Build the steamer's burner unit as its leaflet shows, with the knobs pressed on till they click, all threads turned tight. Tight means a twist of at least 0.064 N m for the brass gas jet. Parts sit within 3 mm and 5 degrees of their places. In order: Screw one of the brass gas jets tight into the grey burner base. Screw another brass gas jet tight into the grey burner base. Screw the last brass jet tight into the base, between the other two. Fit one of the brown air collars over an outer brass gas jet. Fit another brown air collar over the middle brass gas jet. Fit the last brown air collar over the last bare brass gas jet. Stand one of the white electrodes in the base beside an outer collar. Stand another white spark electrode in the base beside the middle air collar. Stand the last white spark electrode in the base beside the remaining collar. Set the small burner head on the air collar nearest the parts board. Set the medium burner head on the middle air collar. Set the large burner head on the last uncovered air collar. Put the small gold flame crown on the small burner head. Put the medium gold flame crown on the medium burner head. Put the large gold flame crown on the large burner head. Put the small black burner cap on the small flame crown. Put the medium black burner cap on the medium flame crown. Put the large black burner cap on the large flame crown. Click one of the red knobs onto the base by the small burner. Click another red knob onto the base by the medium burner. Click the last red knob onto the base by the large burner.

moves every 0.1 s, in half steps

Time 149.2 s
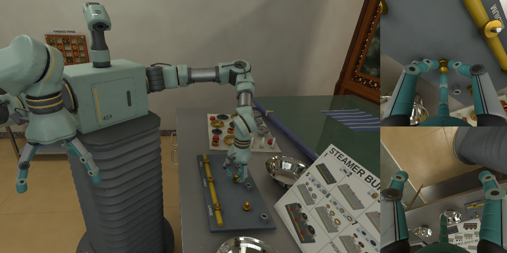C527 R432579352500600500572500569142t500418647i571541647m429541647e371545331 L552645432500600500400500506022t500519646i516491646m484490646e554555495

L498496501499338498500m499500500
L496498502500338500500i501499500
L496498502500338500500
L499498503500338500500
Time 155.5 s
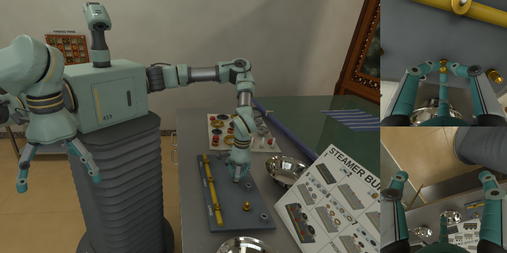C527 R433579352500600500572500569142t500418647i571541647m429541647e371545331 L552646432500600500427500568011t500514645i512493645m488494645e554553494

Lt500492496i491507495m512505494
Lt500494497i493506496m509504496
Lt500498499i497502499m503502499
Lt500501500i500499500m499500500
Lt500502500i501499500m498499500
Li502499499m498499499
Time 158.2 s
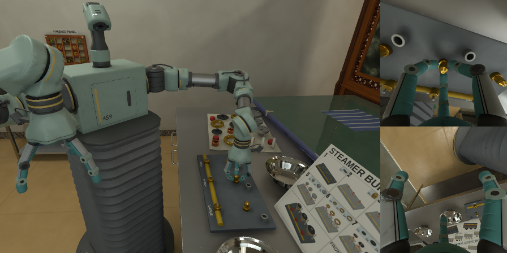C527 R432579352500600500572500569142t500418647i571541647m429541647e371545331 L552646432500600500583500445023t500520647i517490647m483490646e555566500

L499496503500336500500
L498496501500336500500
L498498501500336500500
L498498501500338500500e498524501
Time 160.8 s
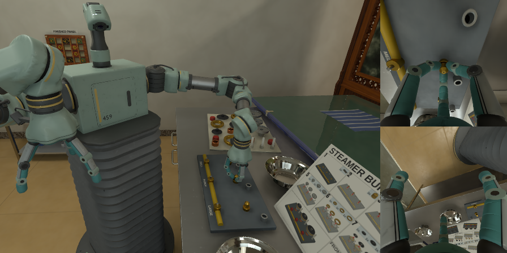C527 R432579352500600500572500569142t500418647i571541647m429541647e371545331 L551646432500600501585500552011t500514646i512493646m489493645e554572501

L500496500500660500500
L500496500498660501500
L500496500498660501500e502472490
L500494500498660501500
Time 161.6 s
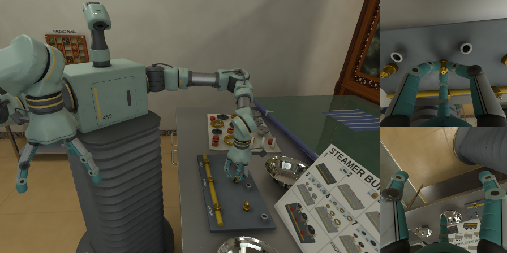C527 R433579352500600500572500569142t500418647i571541647m429541647e371545331 L552646432500600500540500408011t500514646i512493646m489493645e555564499

L497494499500660500500e499470485
L497496499500660500500
L497496499500660500500
L498494501500660500500
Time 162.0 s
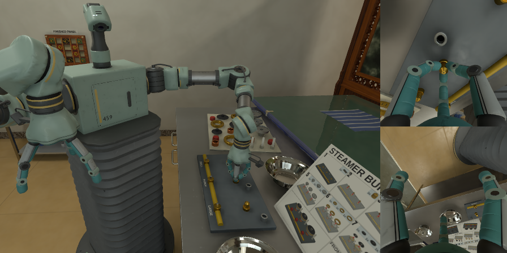C527 R433579352500600500572500569142t500418647i571541647m429541647e371545331 L552646432500600500457500410011t500514646i512493646m488493645e555560497

L498494501500662500500
L498496501500662500500
L498496501500660500500
L498496501500660500500t500488493i486512490m516509490
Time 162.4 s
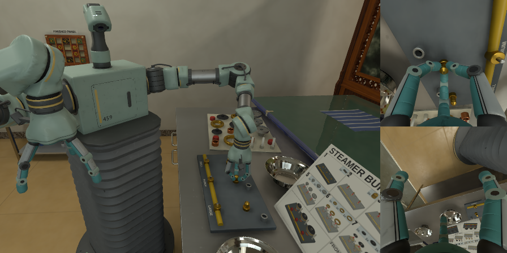C527 R433579352500600500572500569142t500418647i571541647m429541647e371545331 L552646432500600500403500474011t500514646i510492645m487494646e555557496

L498496501500660500500t500490495i490511493m514506493e499478483
L499496503500652500500i492511493m516504492
L498494501500614500500i492513493m516501493
Li493515493m517498493
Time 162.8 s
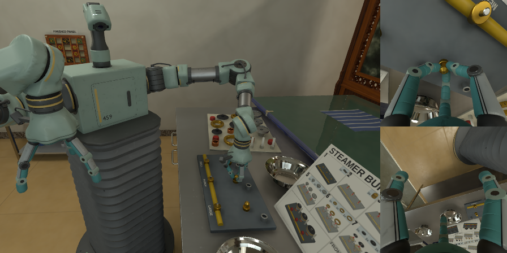C527 R433579352500600500572500569142t500418647i571541647m429541647e371545331 L552646432500600500414500551011t500514646i509490645m486499645e554554494

Lt500488494i491517491m519499492
Lt500486493i490519490m521499490
Lt500484492i489521488m523499489
Lm524498489
Lt500488494i489514491m517502491
Lt500496498i497506498m506500498
Lt500501500i501500500m499499500
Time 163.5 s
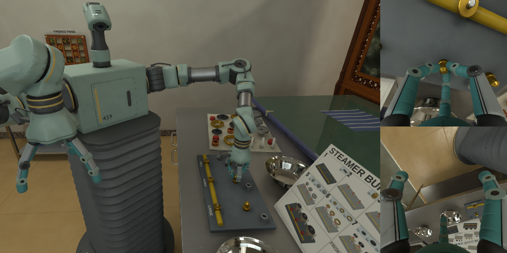C527 R433579352500600500572500569142t500418647i571541647m429541647e371545331 L552646432500600500421500561011t500514646i508489645m486500645e554553494

L498492501t500503500i503500500m498498500
L498492501t500503500i504499500m498497500
L499492503t500504500i504498500m498497500
L499490503t500512500i512495501m490490501
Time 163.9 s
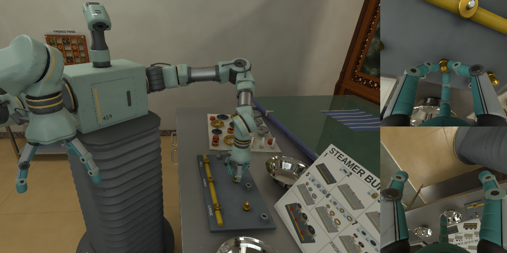C527 R432579352500600500572500569142t500418647i571541647m429541647e371545331 L552645432500600500421500562018t500518646i511489645m483498645e554553494

L499470503t500513500i515495501m489488501
L498446510t500511500
L502432541500490500500i508498500m496494500e495480555
L506434583500478500500i504500500m499497500e490488597
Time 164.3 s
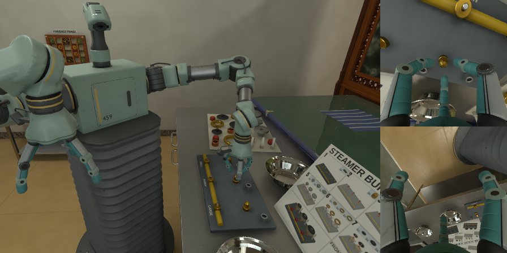C527 R433579352500600501572500569142t500418647i571541647m429541647e371545331 L552641432500600500421500562044t500531646i525484646m473486646e554550497

L512456625500466500500e484518640
L516478652500460500500e473532659
L517498667500456500500e459548667
L516506671500456500500e444556672
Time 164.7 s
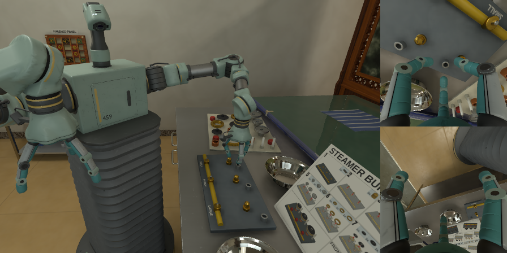C527 R432579352500600500572500569142t500418647i571541647m429541647e371545331 L554634450500600500412500547047t500532646i527484646m473485646e550553521

L515510674500454500500e428560666
L515510674502454499500
L515510674502454499500
L515510672503454501500
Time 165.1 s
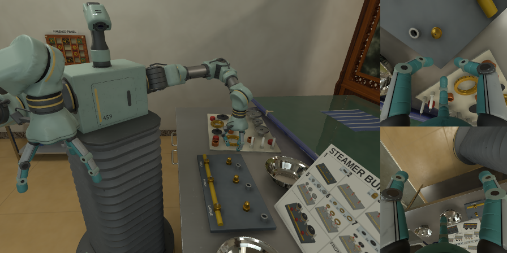C527 R433579353500600500572500569142t500418647i571541647m429541647e371545331 L558636481500600499402501521047t500532646i528484646m473485646e538563548

L515510672503454501500
L515510672503454501500
L515510672502454499500e390552589
L515508672502454499500e397544573
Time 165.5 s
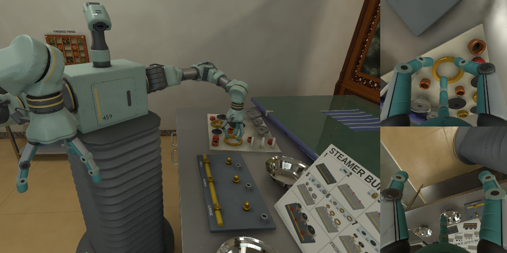C527 R433579353500600500572500569142t500418647i571541647m429541647e371545331 L561638507500600500400500497047t500532646i528484646m473485646e521572565

L515508663500456500500e406534559
L512508653500458500500
L509508633502464499500
L509506613502470499500e456490525
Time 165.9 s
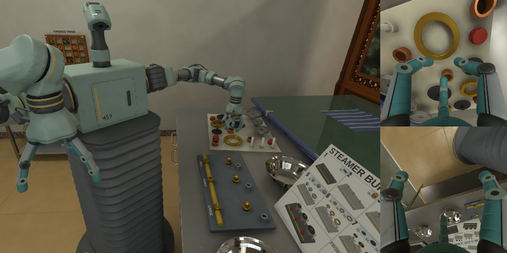C527 R433579353500600500572500569142t500418647i571541647m429541647e371545331 L563639529500600499403500476047t500532646i528484646m473485646e507576574

L507502585502478499500e474490515
L506500564502484499500
L503498539502490499500
hold
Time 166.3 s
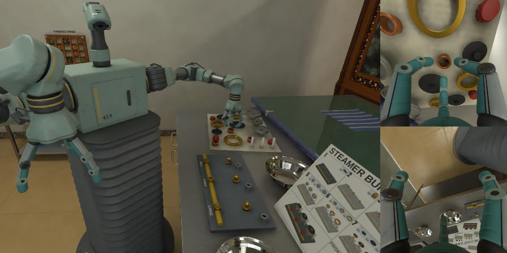C527 R433579353500600500572500569142t500418647i571541647m429541647e371545331 L565640543500600500407500464047t500532646i528484646m473485646e502575576

L497498508
hold
hold
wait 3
L496496497
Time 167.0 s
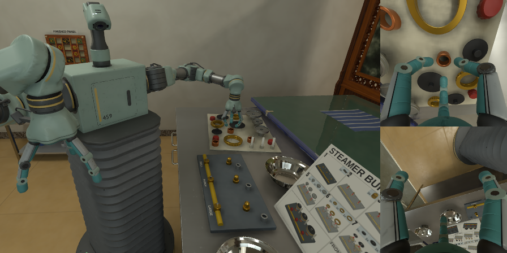C527 R433579353500600500572500569142t500418647i571541647m429541647e371545331 L564640544500600500407500463047t500532646i528484646m473485646e502575577

hold
hold
hold
hold
L497520499
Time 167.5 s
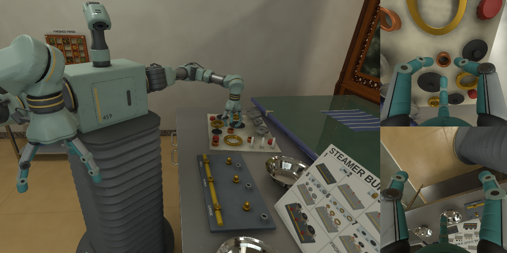C527 R433579353500600500572500569142t500418647i571541647m429541647e371545331 L564640544500600500407500463047t500532646i528484646m473485646e502575577

L496542500
L496556502
L498552501
L498536501e505518496
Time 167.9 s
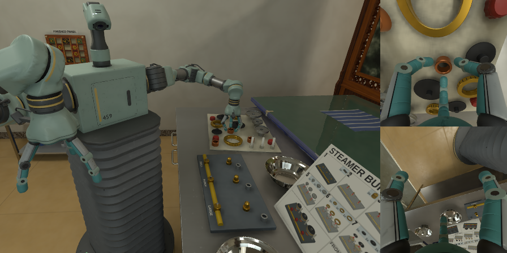C527 R433579353500600500572500569142t500418647i571541647m429541647e371545331 L564648544500600500407500463047t500532646i528484646m473485646e503577576

hold
hold
hold
hold
Lt500497500i497502500m503502500
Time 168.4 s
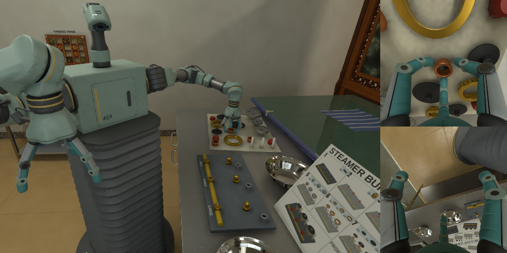C527 R433579353500600500572500569142t500418647i571541647m429541647e371545331 L564650544500600500407500463047t500532646i528484646m473485646e503579576

Lt500491500i496502500m504502500
Lt500496500
Lt500496500i496502500m504502500
Lt500497500i496502500m504502500
Li496502500m504502500
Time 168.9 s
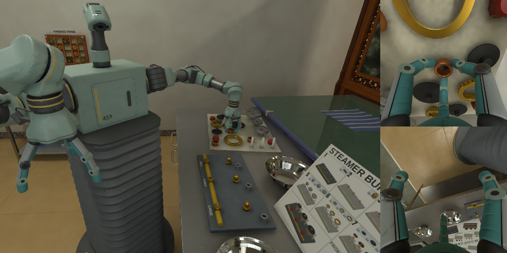C527 R433579353500600500572500569142t500418647i571541647m429541647e371545331 L564650544500600500407500463035t500525647i522487646m477487647e503579576

Lt500499499i498501499m502501499
Lt500495498i493504497m507504497
Lt500491496i488507494m513507494
Lt500492497i490506495m511506495
L497492499
L496468497i490505496
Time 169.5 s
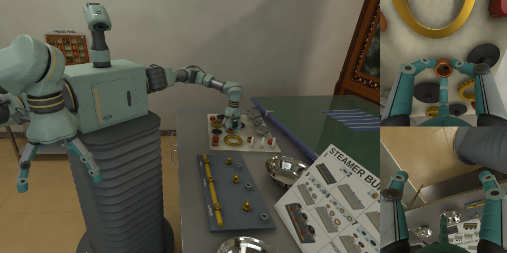C527 R433579353500600500572500569142t500418647i571541647m429541647e371545331 L564650544500600500407500463033t500524646i521488646m478488646e503579576

L495442489500498500500m510506496
L487428449500490500500e514480496
L480432401500482500500e534488484
L473448358500476500500t500491497i489506496m512507495e555494472
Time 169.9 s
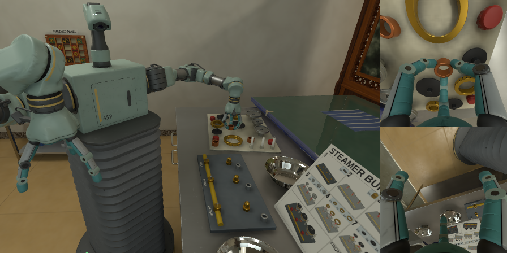C527 R433579353500600500572500569142t500418647i571541647m429541647e371545331 L563643540500600500408500461033t500524646i521488646m478488646e504576576

L468466334500472500500t500490496i487507495m514508494e577494457
L466478324500470500500t500489495i485508493m515509493e594486442
L464482320498468501500e606478428
L464484320498468501500e618454412
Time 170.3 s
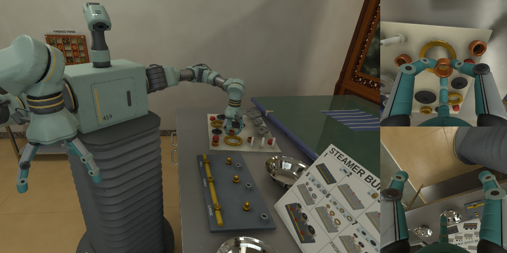C527 R433579352500600500572500569142t500418647i571541647m429541647e371545331 L559638511500600501416501446032t500523646i521488646m479488646e517574568

L464484320498468501500t500489496
L463486323498468501500
L464486329498470501500
L467490345498472501500
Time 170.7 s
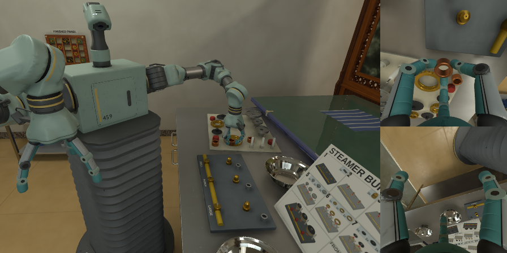C527 R433579353500600500572500569142t500418647i571541647m429541647e371545331 L554636484500600501426501433032t500524646i521488646m478488646e536564551

L470494366498476501500
L476500397498482501500
L482504424498486501500
L489504454
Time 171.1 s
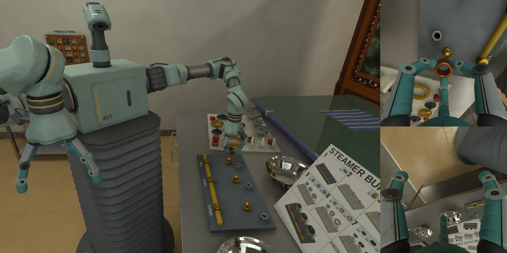C527 R433579352500600500572500569142t500418647i571541647m429541647e371545331 L550636466500600501434501425032t500524646i521488646m478488646e546558533

hold
hold
hold
hold
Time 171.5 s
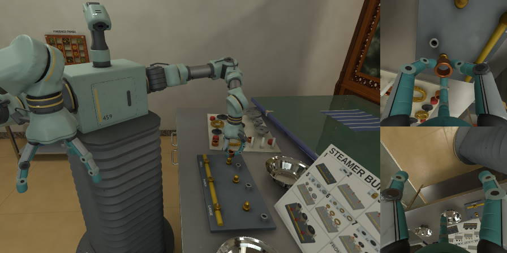C527 R433579353500600500572500569142t500418647i571541647m429541647e371545331 L549636463500600500436500424032t500524646i521488646m478488646e547558530

L498516501
L496536502
L496550502
L498550501499500498500
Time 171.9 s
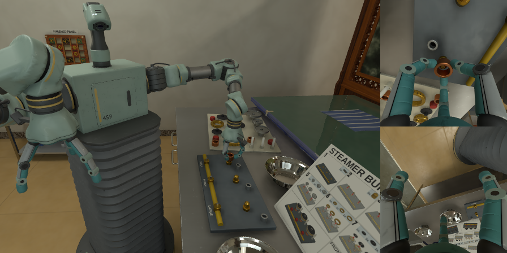C527 R433579352500600500572500569142t500418647i571541647m429541647e371545331 L549642463499600500436500424032t500524646i521488646m478488646e548559529

L498544501
L498536501
L496522502
L498512501m516507493
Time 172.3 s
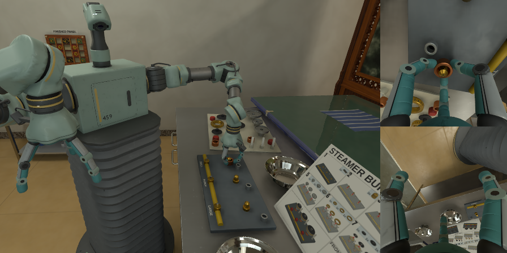C527 R433579353500600500572500569142t500418647i571541647m429541647e371545331 L549648463500600500436500423032t500523646i521488646m478488646e548562528

hold
hold
hold
Lt500495498i493504497m508504497
Lt500501500i499500500m500501500
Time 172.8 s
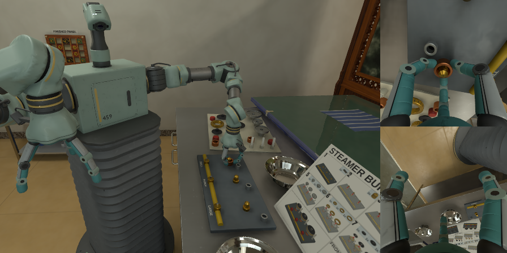C527 R433579352500600500572500569142t500418647i571541647m429541647e371545331 L549648463500600500436500424032t500523646i521488646m478488646e548562528

Lt500502500i501499500m499499500
Lt500503500i502499500m498499500
Lt500504500i503498500m497498500
Lt500505500i505498500m496498500
Lm497498500
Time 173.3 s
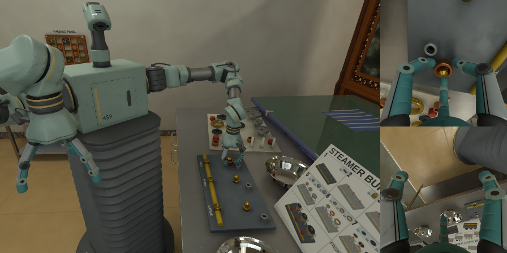C527 R433579352500600500572500569142t500418647i571541647m429541647e371545331 L549648463500600500436500424041t500528646i524486646m474486646e548562528

Lt500503500
L498482501
L498456501
L493432519500498500500t500501501i501499501
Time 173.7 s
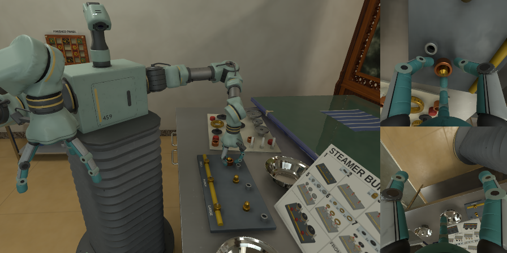C527 R433579352500600500572500569142t500418647i571541647m429541647e371545331 L549646463500600500436500423046t500531646i527485646m473484646e548561528

L485418549500494500500
L475430589500488500500
L465462627500484500500
L460494649500480500500
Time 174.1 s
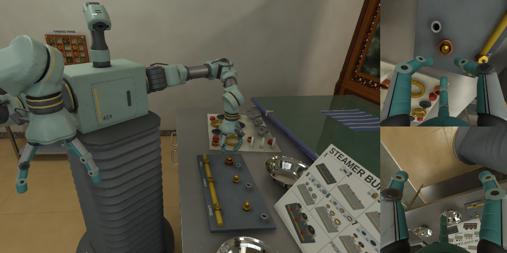C527 R433579352500600501572500569142t500418647i571541647m429541647e371545331 L547636473500600500439500421048t500532647i528484647m473484646e541561542

L457514657501478502500e378570646
L459520648501480502500e374566628
L463520628501482502500e379558605
L469516603502486499500e399540576
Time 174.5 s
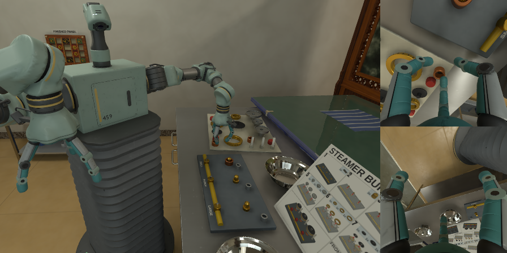C527 R433579353500600500572500569142t500418647i571541647m429541647e371545331 L542638494500600499447499415048t500532647i528484647m473484646e522572564

L476510580502490499500e418528556
L483506554
L490502531502496499500
hold
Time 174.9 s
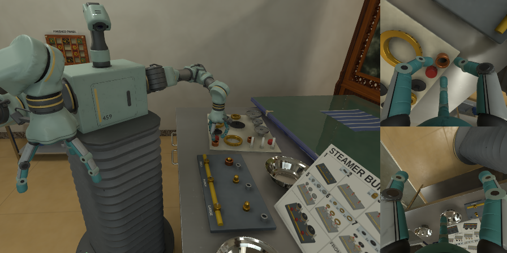C527 R433579353500600500572500569142t500418647i571541647m429541647e371545331 L538640507500600500452500412048t500532647i528484647m473484646e511576572

hold
hold
hold
L498522501
L499544503
